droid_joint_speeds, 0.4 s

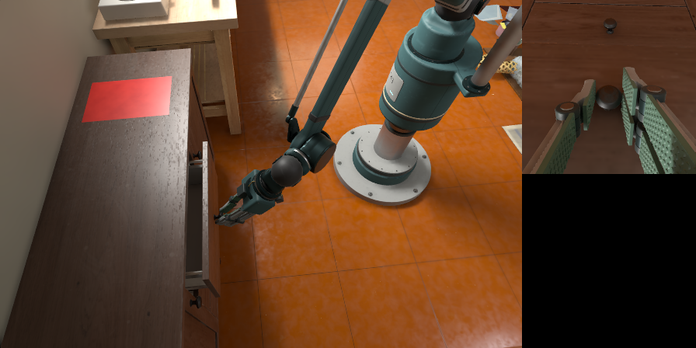R joints -40 52 148 -27 62 47, 876 550 669, 62 0 -78, 0 100 -1, 34. Torso joints 57. Camera 782 995 1617, -3 -53 -85, -100 10 -2

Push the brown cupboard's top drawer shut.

[0.10, 0.10, -0.16, 0.05, -0.05, -0.10, 0.85, 0.000]
